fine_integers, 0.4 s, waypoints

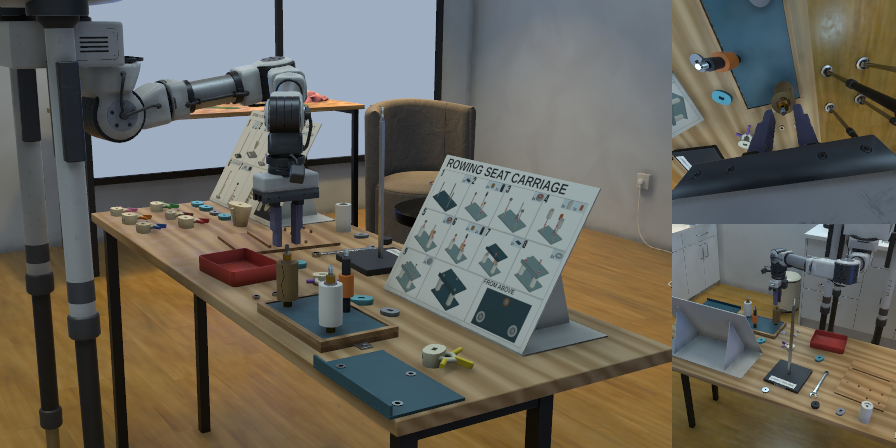R 447 -330 146, 0 0 -100, -100 2 0, 27. Base. Camera -299 -1731 539, 51 83 -23, 85 -52 0
44727,-33034,14645,-21919,22443,12,2675,0,0,0

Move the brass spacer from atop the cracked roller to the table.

44724,-33048,12347,-21917,22458,-8,2675,7,-6,-2
